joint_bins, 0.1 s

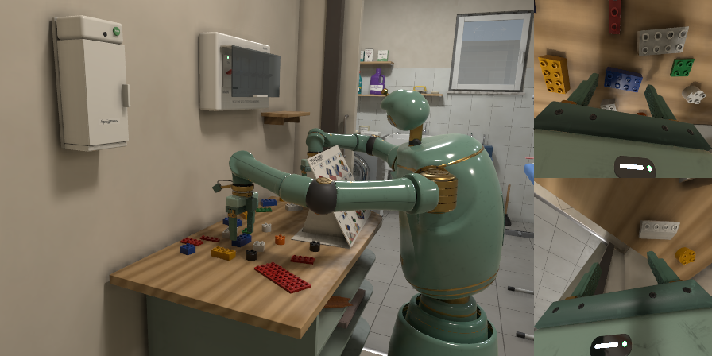R joints 126 74 -100 108 -122 117 -127, 495 -393 884, 0 0 -100, 85 53 0, 81. L joints 106 25 -77 63 -140 123 -27, 673 197 857, 0 0 -100, -36 -93 0, 82. Torso joints 155. Base. Camera 391 1383 1276, 17 -97 -20, -98 -18 2

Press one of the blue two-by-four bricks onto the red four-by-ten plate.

128 128 128 128 128 128 128 188 125 128 128 128 128 125 129 189 128 128 128 128
